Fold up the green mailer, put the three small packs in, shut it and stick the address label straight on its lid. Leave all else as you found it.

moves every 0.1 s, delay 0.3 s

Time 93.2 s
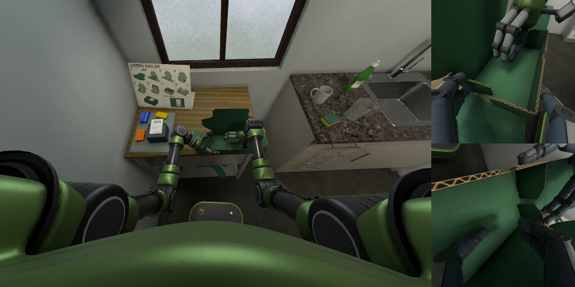C562 R522707364430569516432428514050t500466645i512533647m488533647e554652273 L497701356573559536536511407116t500567646i512431646m488437648e446654268

Rt500472499 Lt500499500
hold
Lt500499500m500499500
Lt500499500i500504502
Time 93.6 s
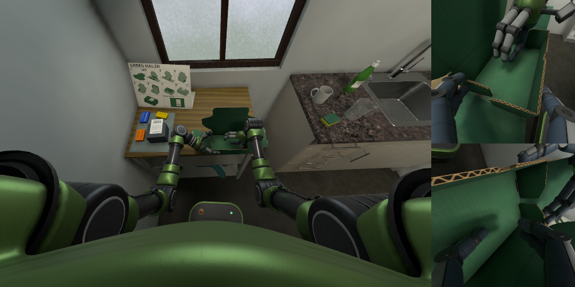C562 R522707364430570516432428514050t500466646i512533647m488533647e554652273 L497701356573559535536511407120t500569646i512429646m488433647e446654268

Rt500490501i500496500m500495499 Lt500500501
Rt500508501i500489500m500488500 L500503501495501504500
R502506498t500508499i500493499m500493499 L500503501494501507500t500499500
R503488499t500520494i500484496m500484496 L499502501493502510500t500497500i500507502m500501500
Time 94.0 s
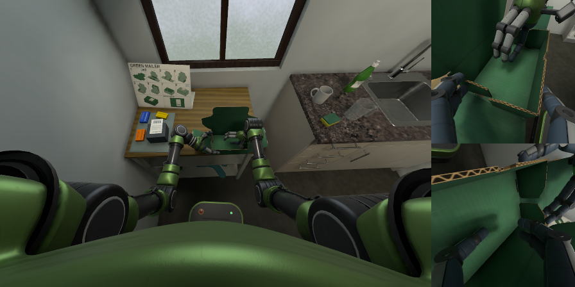C562 R522707364430570516432428514050t500466646i512533647m488533647e554652273 L497701356573559535536511407122t500569645i512428645m488432647e446654268

R506465500t500531486i500475491m500475491 L499502501493502511500t500493502i500510503m500504501
R512449500t500530486i500476491m500476491 Lt500491502i500512503m500506501
R520445499t500518492i500484495m500484495 L499503499494501505500t500494502i500511503m500503501
R533451499t500480509i500514506m500515506 Lt500497501i500509503
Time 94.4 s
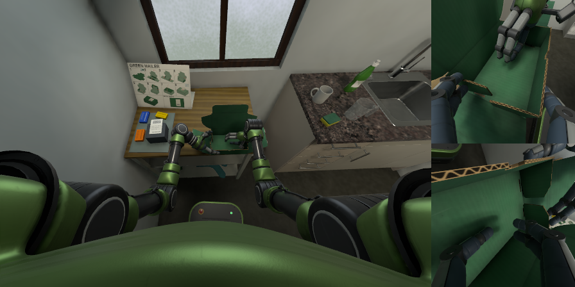C562 R522708363430570515432428515030t500477644i512523646m488523646e554652271 L497701356570564533534511407125t500571645i512426645m488432647e446654268

R547459500t500478511i500516507m500516507 Lt500499500
R558466500 Lm500499499
R563471500500500501500 Lt500500499i500507502m500499499
R566479500503501502500 Lm500498499
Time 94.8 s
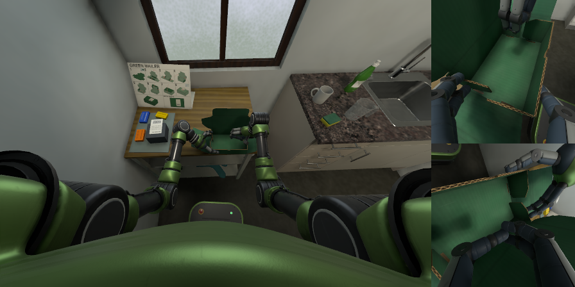C562 R528693363430570516432428515000t500498636i512507641m488506641e555652271 L497701356565569530532510406117t500566646i512428645m488436648e447654270

R567488499506502503500
R568497497509503505500t500499500 Lt500500501i500506502
R569504496512504506500 Lt500500501
R570508495513505506500
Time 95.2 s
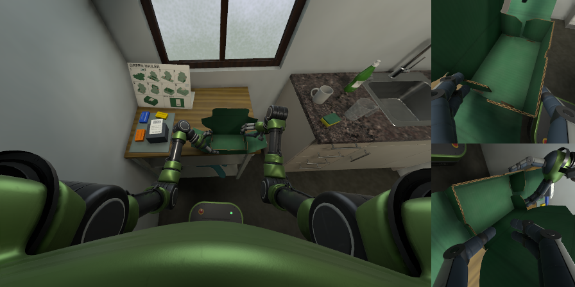C562 R546683364429569516433427515025t500479645i512521647m488521647e560651274 L497701356565570530532510406118t500567646i512428645m488435647e447654270

R571509496514505506500 Lt500499500
R569511496514505506500 Lm500499500
R565514497514505508500
R550526497510505514500
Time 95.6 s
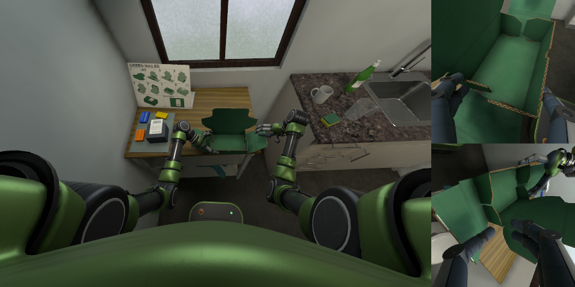C562 R567683363426562526438422509026t500478645i512521647m488521647e566651271 L497701356565570530532510406121t500569646i512427645m488434647e447654270

R533539498506504521500
R514549498502502525500
R499551499501501525500
R479542498500501517500
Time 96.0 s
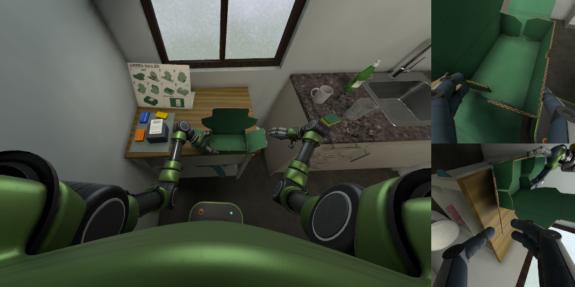C562 R587687363422551538445416500026t500478645i512521647m488521647e573650270 L496701356565570530532510406121t500569645i512427645m488433647e447654270

R465529497500501508500
R466516497
R477507498
hold
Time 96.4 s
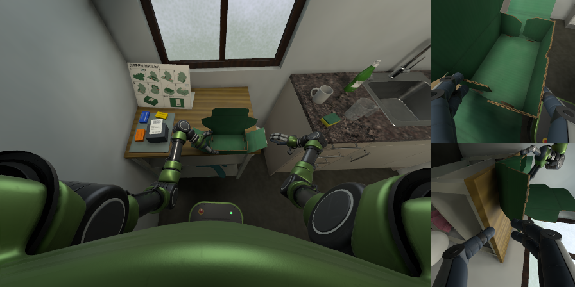C562 R589701362413528540469405499026t500478645i512521647m488521647e580647274 L496701356565570530532510406121t500569645i512427645m488433647e446654270

hold
hold
hold
hold
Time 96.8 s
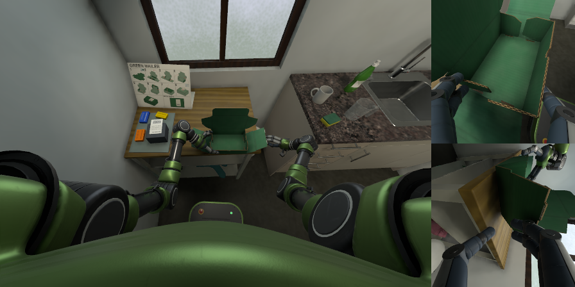C562 R581705362412527540470405499026t500478645i512521647m488521647e576649272 L497701356565570530532510406121t500569645i512427645m488433647e447654270

hold
hold
R499499500
hold
hold
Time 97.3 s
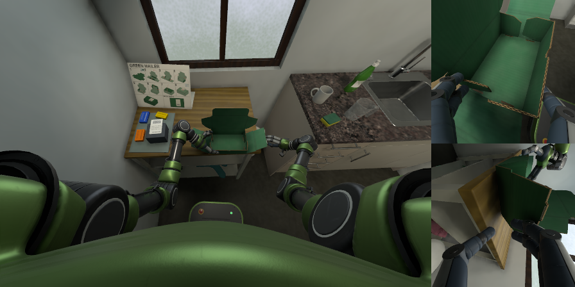C562 R581705362412527540470405499026t500478645i512521647m488521647e576649272 L497701356565570530532510406121t500569645i512427645m488433647e447654270

R490492498500501494500t500492500i500509500m500509500 L499502500t500499500i500506502
R481484497500503490500t500488500i500512500m500512500 L499502501t500501500i500505502m500498500
R471480496500503493500 Lt500502500i500503502m500497500
R467480497500502499500 Lt500502500m500497500
R473486498500501503500
Lt500501501i500506503
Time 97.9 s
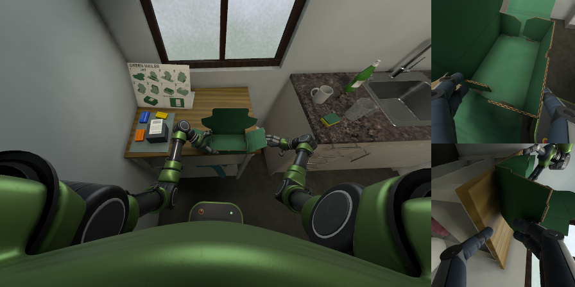C562 R579704362414531541466406500037t500472645i512527647m488527647e573651269 L496701356565570530532510406122t500569645i512427645m488433647e446654270

Lt500500501i500507504
R497498500i500501500 Li500509504
Li500510504
Li500508503
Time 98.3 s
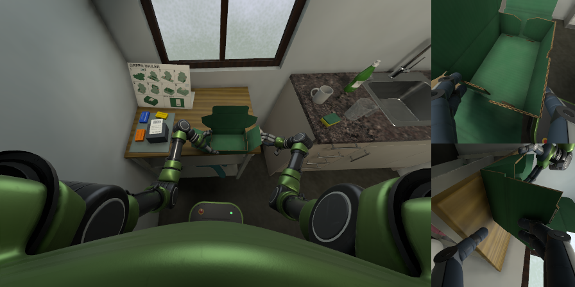C562 R571699361415532542465406500050t500466645i512533647m488533647e568653264 L497701356565570529532510406126t500572645i512424644m488430647e447653271

Lt500495502i500508503m500503501
R497499499 Lt500491503i500510504m500506502
R483496499501502499500 Lt500489503i500512504m500507502
R468493499502505498500i500502500 L499503500
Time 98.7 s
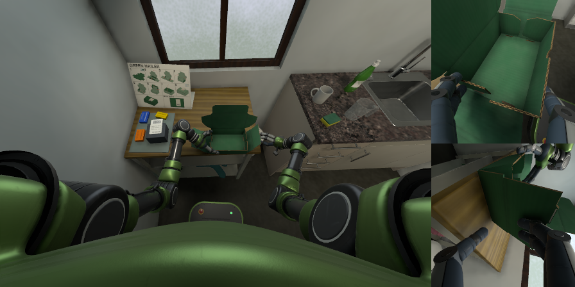C562 R570698361415531542466406500050t500466645i512533647m488533647e568653264 L496701356565570529532510406126t500573645i512424645m488430647e447653271

R457492499503506495500
R453492500503506491500 Lt500497501i500510503
R455493499503506486500 Lt500499500i500508502m500499499
R460494499503505481500 Lt500501499i500506502m500498499
